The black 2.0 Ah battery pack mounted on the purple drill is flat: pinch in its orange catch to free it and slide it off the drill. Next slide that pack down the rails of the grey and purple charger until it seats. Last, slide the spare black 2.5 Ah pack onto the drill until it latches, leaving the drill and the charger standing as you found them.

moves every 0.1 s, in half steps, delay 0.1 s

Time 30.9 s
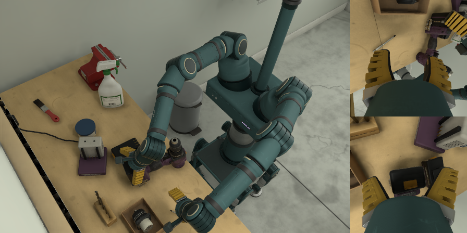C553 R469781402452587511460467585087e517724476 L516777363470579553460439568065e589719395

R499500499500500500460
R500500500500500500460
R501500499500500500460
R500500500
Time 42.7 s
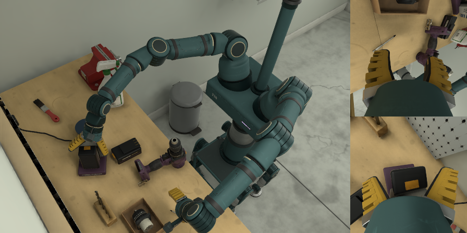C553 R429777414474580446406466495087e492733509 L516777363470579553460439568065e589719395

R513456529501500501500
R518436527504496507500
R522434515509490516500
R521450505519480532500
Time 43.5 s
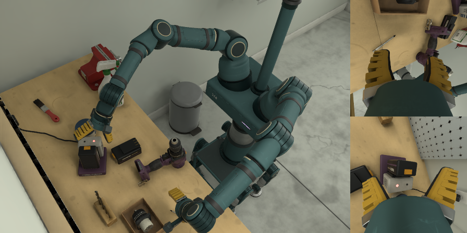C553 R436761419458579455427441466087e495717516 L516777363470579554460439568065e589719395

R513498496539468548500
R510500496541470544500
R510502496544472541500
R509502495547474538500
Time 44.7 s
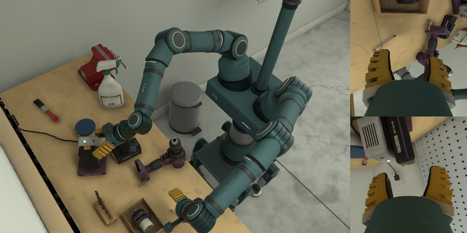C553 R440765416417556490507492401069e506710497 L516777363470579553460439568065e589719395

hold
hold
hold
R476516498501500501500
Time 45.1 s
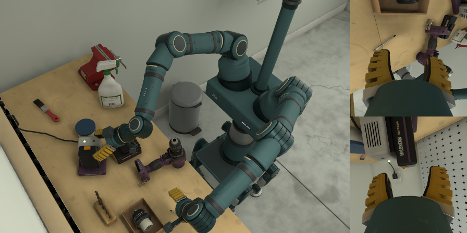C553 R440767416416554492509499400069e507712495 L516777363470579553460439568065e589719395

R455530496
R451534497501500501500
R462524497
R477514499
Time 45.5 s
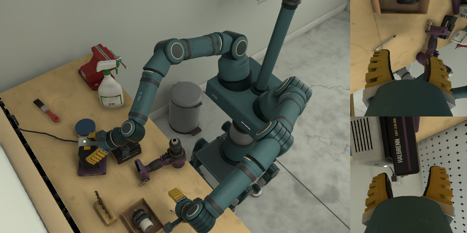C553 R432772415416553493509500400069e506718492 L516777363470579553460439568065e589719395

R489508500
R494504500
hold
hold
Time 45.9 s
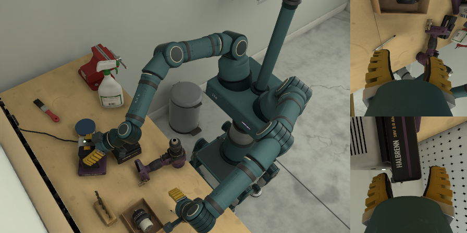C553 R429774415416553493509500400069e505722491 L516777363470579553460439568065e589719395

R500500500499500501460
R500500500500500500460e496504504
R500500500500500500460
hold
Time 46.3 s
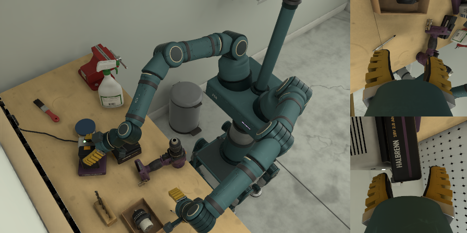C553 R429774415416553493509500400065e505722491 L516777363470579553460439568065e589719395

R500500500500500500460
R500500500500500500490
R500500500500500500490
R500498500500500500490
R499496499
R496494496500498500500
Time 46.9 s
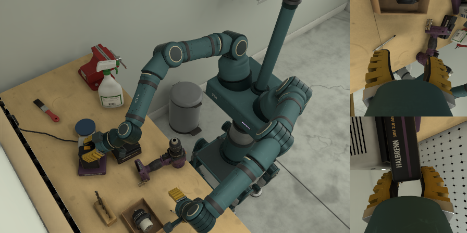C553 R429774415415553493509500400041e504722491 L516777363470579554460439568065e589719395

R492494488500494500500
R486494480500488500500
R484494471500484500500
R477494464500480500500
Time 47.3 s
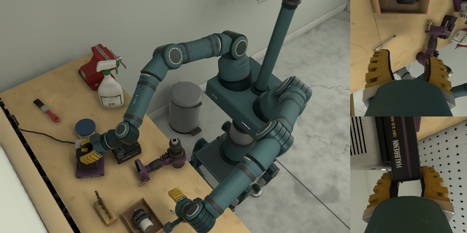C553 R427774412416553488514500401041e504724491 L516777363470579553460439568065e589719395

R476494460500480500500
R478494465500482500500
R484494471500484500500
R491496484500488500500
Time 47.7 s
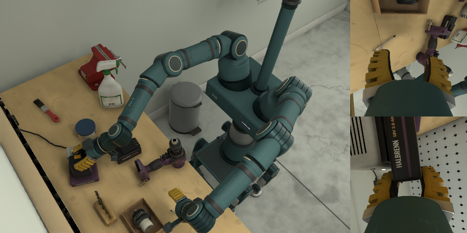C553 R422774405418553477527500404041e505730487 L516777363470579553460439568065e589719395

R496500490500494500527
hold
hold
hold
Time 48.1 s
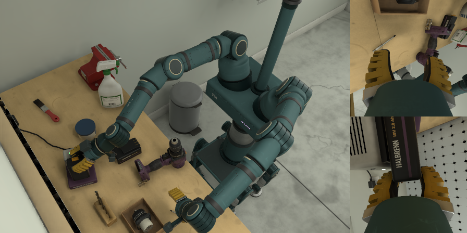C553 R421774403419552474531500405047e505734486 L516777363470579553460439568065e589719395

hold
hold
R504500502
R522486506
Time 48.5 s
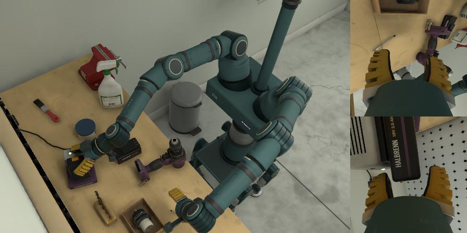C553 R421774403419553474531500405068e505733486 L516777363470579553460439568065e589719395

R541472514
R534476512
hold
hold
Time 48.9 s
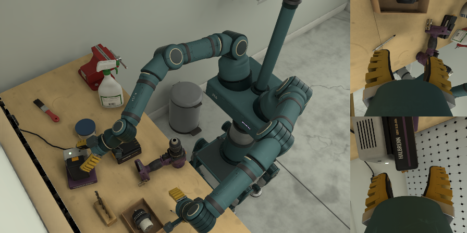C553 R427769405419552474531500405068e505724490 L516776364470579553460439568065e589719395

hold
hold
R501498501
R501500501
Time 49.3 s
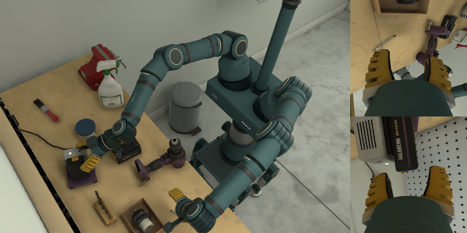C553 R427770405419553474531500405068e505724490 L516777363470579553460439568065e589719395

hold
R500500503
hold
R500498500
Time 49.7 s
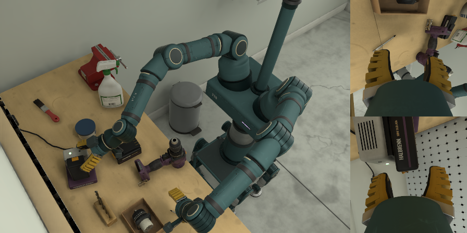C553 R427770405419553474531500405068e505724490 L516777363470579553460439568065e589719395

hold
R517498509505498490519e494488520 L493500512500502500500
R549496528513494476500e489462541 L478496535
R568500549523492460500e487452553 L461494564500502500500
R573514558529488449500e484466550 L452496586500504500500
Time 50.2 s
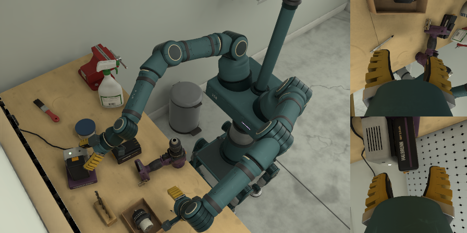C553 R431770407424560475533501405068e503720494 L514777366471579554460439568065e588717396

R572528559530486439500e480488543 L443506597
R569536559532484435500e479506536 L437516606500504500500
R563538556529484434500e478522523 L442526601
R556538551526484437500e480534514 L449536592500502500500
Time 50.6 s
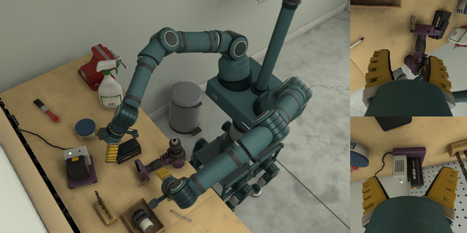C553 R446774419455588484543506410087e500716503 L503778386472579555462439569065e584712401

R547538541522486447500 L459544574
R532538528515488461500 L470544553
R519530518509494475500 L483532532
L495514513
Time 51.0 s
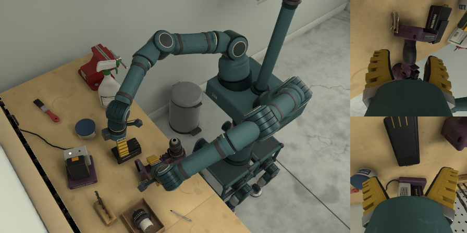C553 R456781427491599495553501415087e497722505 L494786402473579555463439570065e578712405

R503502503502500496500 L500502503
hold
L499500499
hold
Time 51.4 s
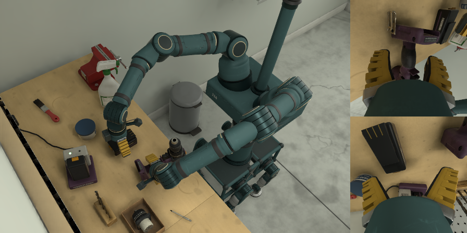C553 R457783429496600497554500416087e496724505 L493788403473579555463439570065e577713406

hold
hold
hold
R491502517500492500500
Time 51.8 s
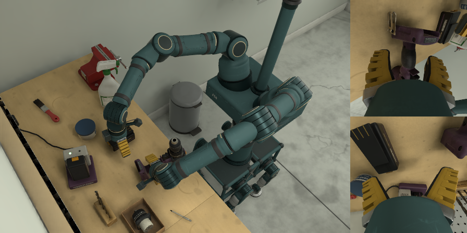C553 R457783429496600497554500416087e496724505 L493788403473579555463439570065e577713406

R483502538500486500500
R476502556500484500500
R473500561500484500500
R474500554500484500500
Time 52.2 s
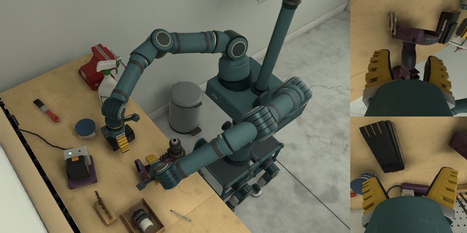C553 R454783435496600497560500420087e494723511 L493788403473579555463439570065e577713406

R482500539500484500500
R491502522
R496500507
hold
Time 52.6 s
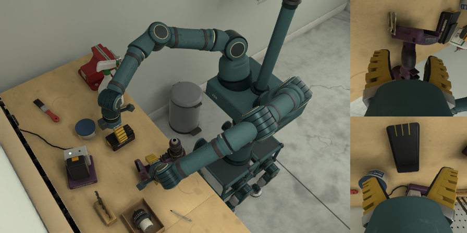C553 R450783444496600496568500427087e492721518 L493788403473579555463439570065e577713406

hold
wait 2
R500502500
R499502499
hold
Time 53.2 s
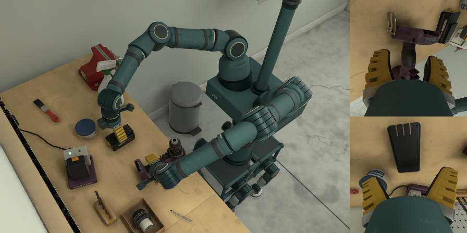C553 R450783444496600497568500427087e492721518 L493788403473579555463439570065e577713406

hold
hold
R500526500500506500500
R499550501500510500500
